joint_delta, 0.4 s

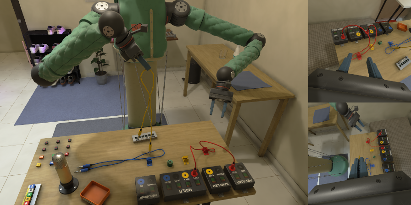R joints 64 35 -44 109 -83 93 -29, 724 -56 476, -7 59 -81, 99 12 0, 3. L joints 46 67 -63 122 -132 45 31, 730 290 201, 61 -36 -70, -50 -87 0, 44. Torso joints 777. Base. Camera 1482 -157 817, -82 14 -56, 17 99 1

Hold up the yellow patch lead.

R500501501499501500499497 B500500500
